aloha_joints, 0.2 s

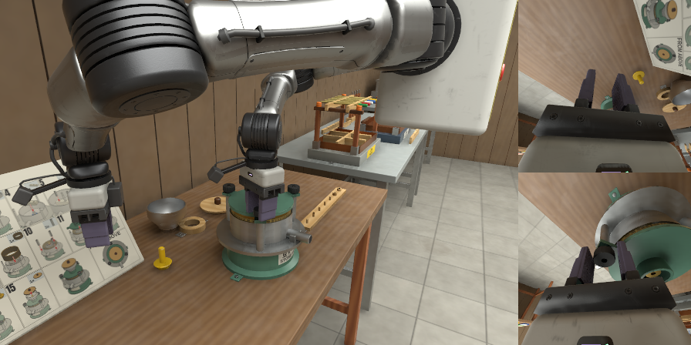R joints 78 -20 -111 88 78 -73 -135, 285 222 180, 0 1 -100, 92 -39 0, 39. L joints 83 71 -109 95 85 -64 71, 465 484 189, 0 0 -100, 73 -69 0, 30. Torso joints 435. Base. Camera -71 789 505, 50 -79 -34, -84 -54 1
[1.447, 1.241, -1.906, 1.650, 1.492, -1.123, 1.246, 0.31, 1.365, -0.347, -1.935, 1.544, 1.370, -1.267, -2.354, 0.41, 0.435, 0.000, 0.000, 0.000]

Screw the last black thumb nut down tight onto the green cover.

[1.447, 1.242, -1.906, 1.650, 1.492, -1.123, 1.247, 0.31, 1.386, -0.356, -1.951, 1.541, 1.395, -1.248, -2.550, 0.00, 0.435, 0.000, 0.000, 0.000]
